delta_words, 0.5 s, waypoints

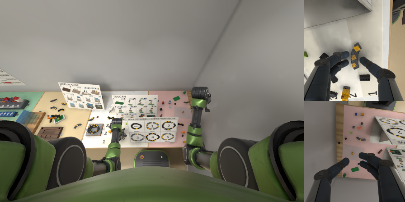R 342 694 350, 0 100 0, -98 0 -21, 23, tips 0 -21 146, 12 19 147, -12 19 147. L -295 1005 202, 1 100 1, -28 2 -96, 25, tips 0 22 146, 12 -21 147, -12 -20 147. Base. Head 0 59. Camera 1029, 0 86 51, 100 0 0

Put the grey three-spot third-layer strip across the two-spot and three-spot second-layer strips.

R right 0 open 1t500500500i500500500m500500501 L down 7 tipaway 1 ccw 1 close 6t500495500i500507499m500505500 B500500500 E497500
